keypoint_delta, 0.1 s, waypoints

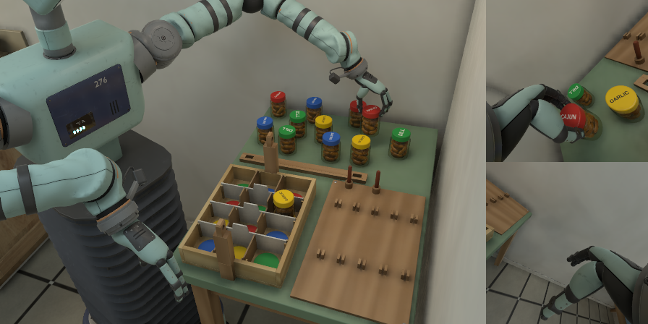R -188 586 453, 0 100 0, 75 1 -66, 81, tips 13 -10 103, 18 89 104, 3 90 105. L 298 682 1050, 0 100 0, -93 0 36, 41, tips 13 -11 104, 19 -64 105, 3 -65 105. Base. Camera 1624, -6 62 78, 100 9 0

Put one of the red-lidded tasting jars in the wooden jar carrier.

R498500500501500499501499499 L449435455514499494487500504t502475494i499517496m500511497 B500500500
